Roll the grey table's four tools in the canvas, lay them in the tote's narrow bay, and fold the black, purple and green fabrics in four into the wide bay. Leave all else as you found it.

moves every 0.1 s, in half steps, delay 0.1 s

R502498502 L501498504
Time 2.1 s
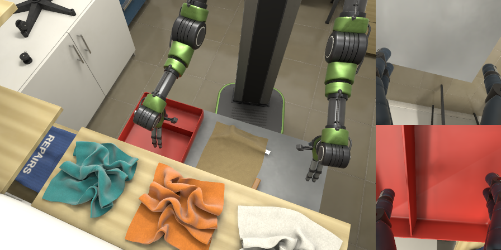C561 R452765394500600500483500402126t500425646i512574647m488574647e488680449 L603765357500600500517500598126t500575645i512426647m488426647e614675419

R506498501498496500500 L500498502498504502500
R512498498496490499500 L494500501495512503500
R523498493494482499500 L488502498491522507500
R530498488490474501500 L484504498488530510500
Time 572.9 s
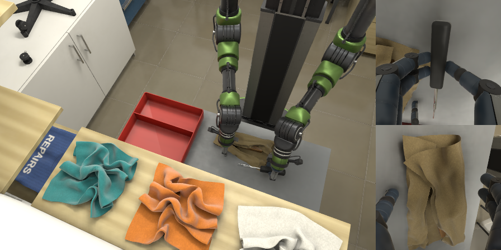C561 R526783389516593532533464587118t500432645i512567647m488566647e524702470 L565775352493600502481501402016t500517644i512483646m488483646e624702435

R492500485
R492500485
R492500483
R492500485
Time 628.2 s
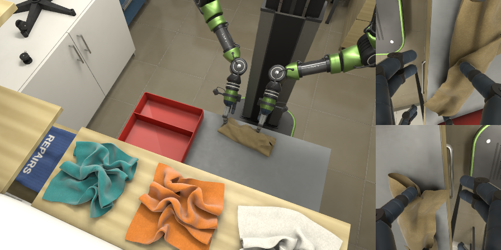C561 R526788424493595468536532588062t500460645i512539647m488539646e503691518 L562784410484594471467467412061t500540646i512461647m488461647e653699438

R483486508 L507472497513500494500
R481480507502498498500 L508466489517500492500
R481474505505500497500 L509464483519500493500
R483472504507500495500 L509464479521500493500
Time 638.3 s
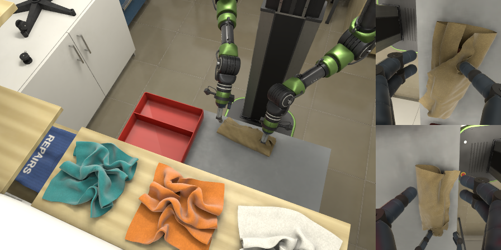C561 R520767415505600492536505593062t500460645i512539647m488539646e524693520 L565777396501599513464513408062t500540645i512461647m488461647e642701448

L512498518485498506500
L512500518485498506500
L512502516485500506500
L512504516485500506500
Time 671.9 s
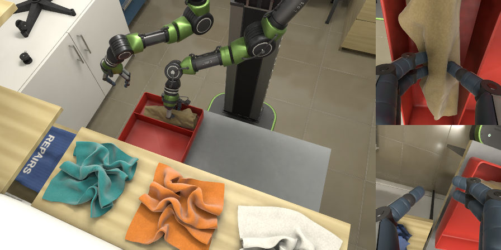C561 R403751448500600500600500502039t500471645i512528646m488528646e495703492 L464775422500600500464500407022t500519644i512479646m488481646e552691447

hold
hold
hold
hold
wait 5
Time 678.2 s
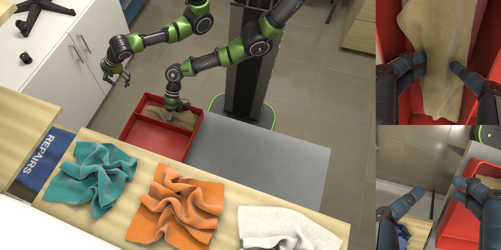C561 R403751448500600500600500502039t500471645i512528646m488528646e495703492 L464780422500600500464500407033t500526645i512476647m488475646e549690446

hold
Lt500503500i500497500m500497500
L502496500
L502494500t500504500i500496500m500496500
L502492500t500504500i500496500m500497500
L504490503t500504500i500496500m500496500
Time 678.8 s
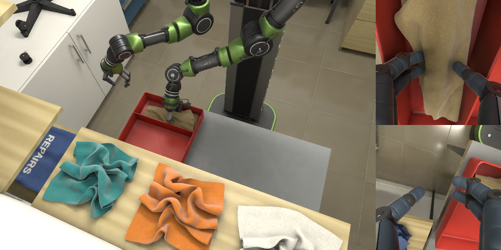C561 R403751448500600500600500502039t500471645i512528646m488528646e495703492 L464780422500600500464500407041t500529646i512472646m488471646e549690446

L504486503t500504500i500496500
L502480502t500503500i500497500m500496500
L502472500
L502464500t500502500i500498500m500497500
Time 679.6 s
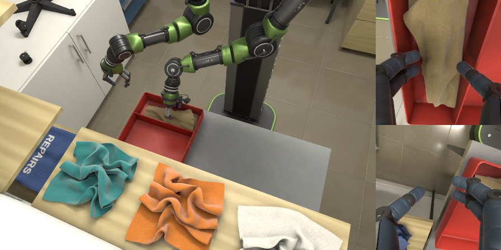C561 R403751448500600500600500502039t500471645i512528646m488528646e495703492 L464771422500600500464500407054t500536645i512466646m488465646e554692447

L502448500i500498500
L502458500
L502474500
hold
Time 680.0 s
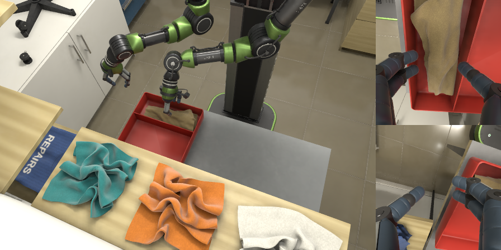C561 R403751448500600500600500502039t500471645i512528646m488528646e495703492 L464762422500600500464500407057t500538645i512463646m488464646e556693447

hold
hold
hold
B501504500
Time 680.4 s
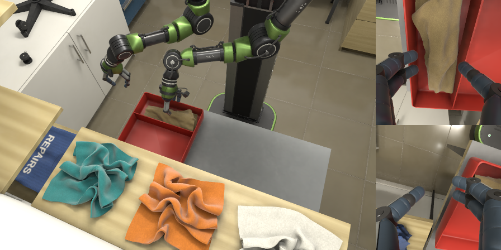C561 R403751448500600500600500502039t500471645i512528646m488528646e495703492 L464760422500600500464500407057t500538645i512463646m488464646e556693447

B503515500
B505531500
B507544501
B509551501
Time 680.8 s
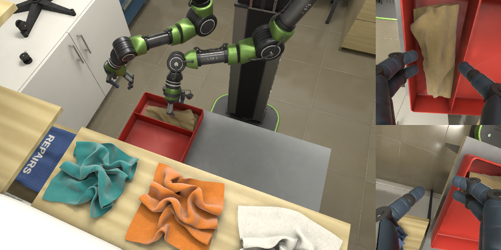C561 R409752445501600500600499502039t500471645i512528646m488528646e501703489 L470761418500600500464500407057t500538645i512463646m488464646e561693444

L512496498 B509551501
B507544501
B505530501
B502513500
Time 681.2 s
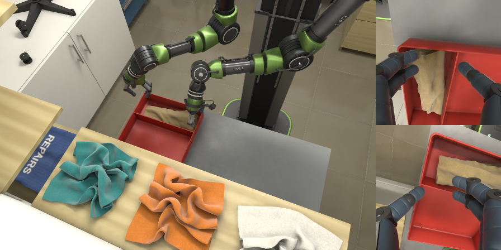C561 R430750432499600501600501502039t500471645i512528646m488528646e519702478 L491760406499600501464500407057t500538645i512463646m488464646e580693433

hold
hold
hold
hold
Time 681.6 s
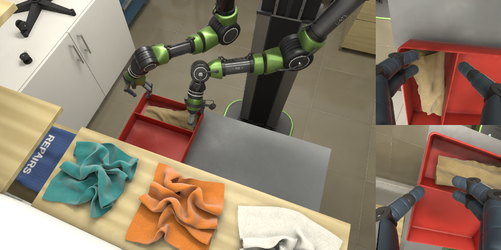C561 R428752433500600500600500502039t500471645i512528646m488528646e521703476 L490760407500600500464500407057t500538645i512463646m488464646e582693431

hold
hold
hold
hold
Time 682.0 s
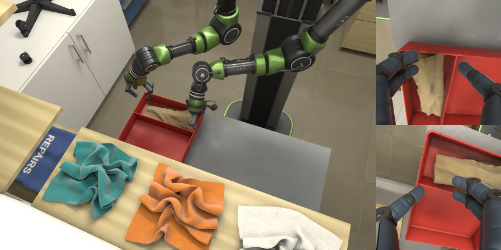C561 R430751432500600501600500502039t500471645i512528646m488528646e522702476 L491760405500600500464500407057t500538645i512463646m488464646e583693431

hold
hold
hold
R520496485498494502500 L520494487498500502500t500497500i500503500m500503500
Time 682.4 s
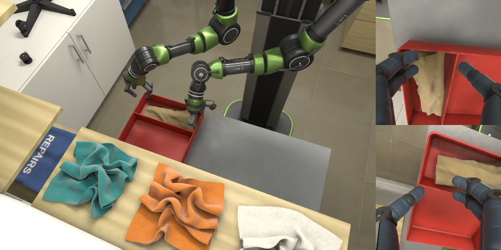C561 R429752432500600500600500502039t500471645i512528646m488528646e521703476 L490760406500600500464500407057t500538645i512463646m488464646e582693431

R537496467495486503500 L536490473496498501500t500495500i500505500m500505500
R557498446491476507500 L555486458492498503500
R571498430489470508500 L567484445489498504500t500495500i500505500m500505500
R580498421487466508500 L576482438489498504500t500495500i500505500m500505500
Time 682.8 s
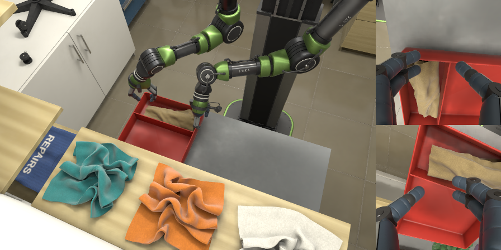C561 R435751425498600497599503512039t500471645i512528646m488528646e524702478 L497759401499600497465497406049t500533645i512467646m488468646e588695431

R583496419487466508500 L578482435489498504500t500499500i500501500m500501500
R583498419487466508500 L578480435489496504500t500495499i500504500m500504500
R581498419487466508500 L578482435487496504500t500499500i500502500m500502500
R581502417487466508500 L578482435487496504500t500494499i500504499m500504499
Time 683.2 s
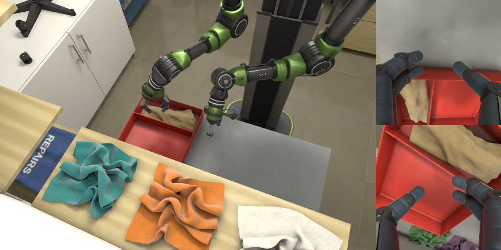C561 R449751410493599489594510531039t500471645i512528646m488528646e529702484 L510755388496599491467490406041t500529645i512471646m488471646e601700430

R581502417487466508500 L576484434487498504500t500501500i500501500m500501500
R581504417487466508500 L575486432487498504500t500501500m500499500
R579506417488468510500 L573490428487498504500m500499501
R577508416490468511500 L570494423487498506500
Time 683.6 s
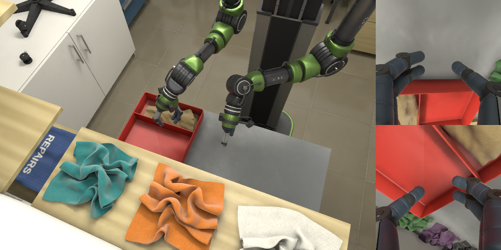C561 R463752395491598481585518549039t500471645i512528646m488528646e529701488 L523753376493598483469482407039t500529645i512472646m488473646e612702432

R577508414490470511500 L564500421487498506500
R577510414490470511500 L559504418487498506500
R577510414490470511500 L557508417487498506500
R577510414490470511500 L555510415487498506500
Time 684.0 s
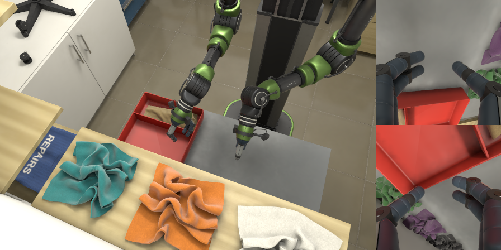C561 R476753379488596474573526563039t500471645i512528646m488528646e525702487 L534753361489597476471474408040t500529645i512472646m488472647e619702433

R577510416491470509500 L553512415487498506500
R579510417491470509500 L553512415487498506500
R577510416492470511500 L551512415487498508500
R577508414492470511500 L553512415487498508500
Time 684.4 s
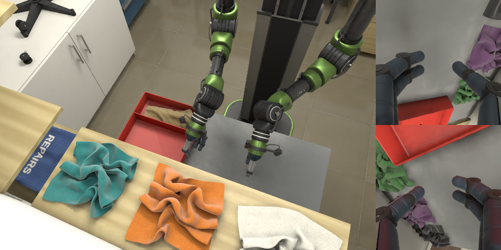C561 R489755363487593467559534574039t500471645i512528646m488528646e521702481 L543755345486594469473467410040t500529645i512472646m488472647e621702434

R575508418492472511500 L551512417487498506500
R563508432493476507500 L543508430489500504500
R548506450493482505500 L532506448491500505500
R526502474495488503500 L518502472
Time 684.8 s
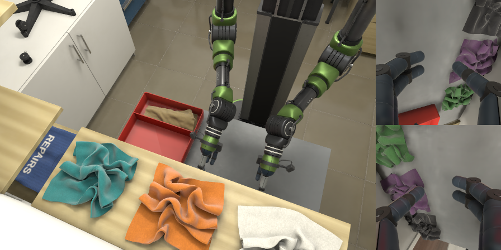C561 R501757349487591461544540580039t500471645i512528646m488528646e520702472 L550757331482591463475460412040t500529645i512472646m488472647e620702432

hold
hold
hold
hold
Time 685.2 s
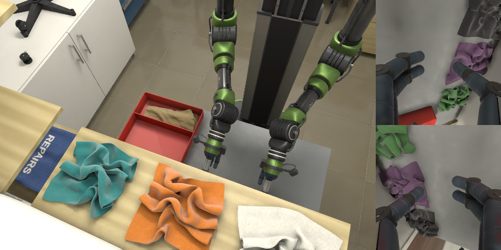C561 R504757347487591460540542581039t500471645i512528646m488528646e520702469 L552757328481591462475458413040t500529645i512472646m488472647e620702432

hold
R502498500
hold
Re500512498 Le500512500
Re500518500 Le500518500
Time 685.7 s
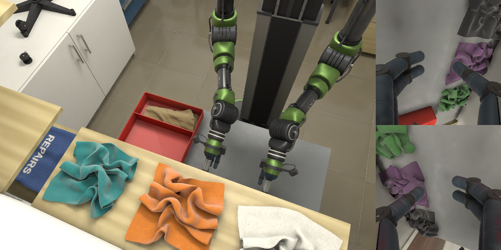C561 R504757347487591460540542581039t500471645i512528646m488528646e520702469 L552757328481591462475458413040t500529645i512472646m488472647e620702432

Re500526502 Le500526500
R500496502e500526500 L500496502e500526500
Re500530500 Le500530500
Re500534500 Le500534500
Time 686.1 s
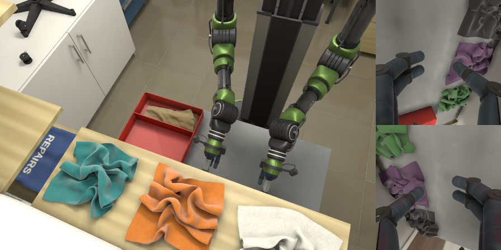C561 R504757347488591460540542581039t500471645i512528646m488528646e520706470 L552757328481591462475458413040t500529645i512472646m488472647e621706432

Re500538500 Le500538500
Re500542498 Le498542498
Re500546498 Le498546498
Re501548496 Le498548498
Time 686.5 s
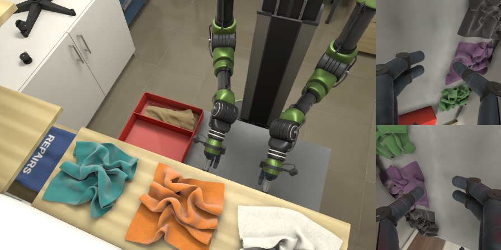C561 R504757347487591459540542581039t500471645i512528646m488528646e520713470 L552757328481591462475458413040t500529645i512472646m488472647e621713432

Re501550494 Le497550495
Re499550494 L500496500e497550495
Re499550492 Le495550493
Re499550490 Le495550493
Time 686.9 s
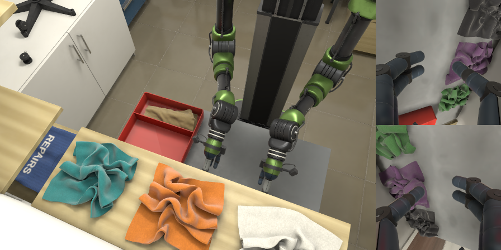C561 R504757347488591459540542581039t500471645i512528646m488528646e520721470 L552757328481591462475458413040t500529645i512472646m488472647e621721432

Re499550490 Le493550493
Re500550488 Le493550491
Re500550488 Le491550491
Re500550486 Le492550489
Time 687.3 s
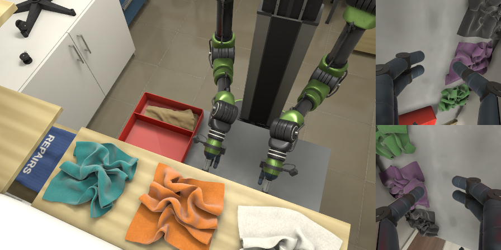C561 R504757347487591459540542581039t500471645i512528646m488528646e520730469 L552757328481591462475458413040t500529645i512472646m488472647e620730431

Re500550484 Le490550488
Re501550482 Le490550486
Re501550482 Le490550486
Re499550480 Le488550484
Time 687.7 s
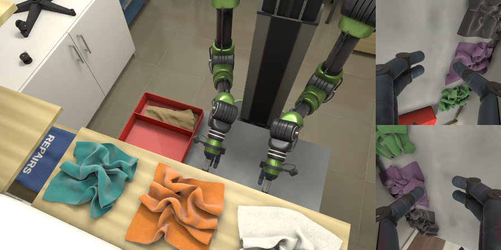C561 R504757347487591459540542581039t500471645i512528646m488528646e520739466 L552757328481591462475458413040t500529645i512472646m488472647e618739429

Re499550478 L502500502e486550484
Re499548478 Le486548484
Re499540480 Le488540484
Re501532482 Le488532486
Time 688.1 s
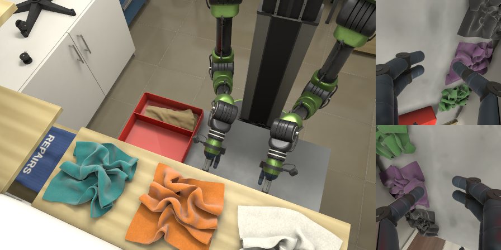C561 R504757347488591459540542581039t500471645i512528646m488528646e520748463 L552757328481591462475458413040t500529645i512472646m488472647e616748427

R500500502e500526486 Le490526488
Re500520488 L500500502
hold
Re499512492 L500500502e495512493
